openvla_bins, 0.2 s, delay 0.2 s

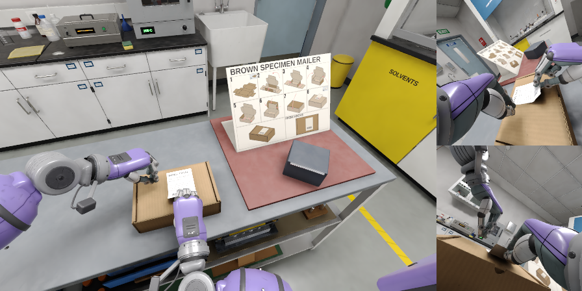R -97 134 521, -22 -22 95, -2 -97 -23, 0, tips 15 44 124, 17 53 125, 6 45 62, -10 43 56. L -182 92 538, 19 54 82, -68 67 -29, 0, tips 15 -41 125, 21 -51 126, 4 -50 125, -12 -51 122. Base. Head -17 46. Camera 561, 0 -70 -72

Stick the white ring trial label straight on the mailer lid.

128 129 128 126 128 128 1 128 128 128 128 128 128 128 128 128 128 128 128 128 128 128 128 128 128 0 128 128 128 128 128 128 128 128 128 128 128 128 128 128 128 128 128
